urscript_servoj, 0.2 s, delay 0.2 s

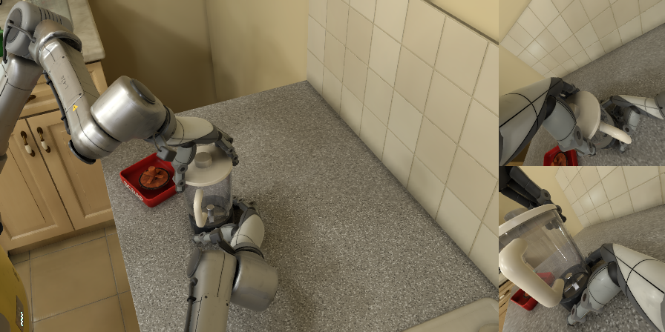R joints 81 78 -66 122 135 -24 40, 556 -77 24, -38 82 -42, 91 42 0, 100, tips 9 -7 134, 26 109 136, 7 109 135, -11 43 71. L joints 138 36 -88 101 103 -91 107, 546 -73 151, 1 3 -100, -95 -31 -1, 99, tips 10 2 134, 27 -115 133, 8 -111 137, -9 -109 132. Torso joints 448. Base. Camera 380 -735 768, 27 70 -67, 91 -40 -5
servoj([1.4188, 1.3646, -1.1551, 2.1250, 2.3542, -0.4234, 0.6993]) # right
rq_move(10) # right
set_thumb([0.009, -0.007, 0.134]) # right
set_index([0.026, 0.109, 0.136]) # right
set_middle([0.007, 0.109, 0.135]) # right
set_ring([-0.011, 0.043, 0.071]) # right
servoj([2.4049, 0.6264, -1.5439, 1.7618, 1.7931, -1.5924, 1.8592]) # left
rq_move(12) # left
set_thumb([0.010, 0.002, 0.134]) # left
set_index([0.027, -0.115, 0.133]) # left
set_middle([0.008, -0.111, 0.137]) # left
set_ring([-0.009, -0.109, 0.132]) # left
set_torso([0.448])
set_base([0.000, 0.000, 0.0000])

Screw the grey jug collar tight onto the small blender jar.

servoj([1.4522, 1.3579, -1.1955, 2.1541, 2.3148, -0.3835, 0.7470]) # right
rq_move(39) # right
set_thumb([0.010, -0.003, 0.134]) # right
set_index([0.026, 0.102, 0.136]) # right
set_middle([0.007, 0.101, 0.135]) # right
servoj([2.3705, 0.6691, -1.5205, 1.8304, 1.7440, -1.5316, 1.7852]) # left
rq_move(49) # left
set_thumb([-0.002, -0.049, 0.130]) # left
set_index([0.023, -0.093, 0.138]) # left
set_middle([0.008, -0.089, 0.136]) # left
set_ring([-0.007, -0.099, 0.134]) # left
set_base([0.000, 0.000, 0.0001])
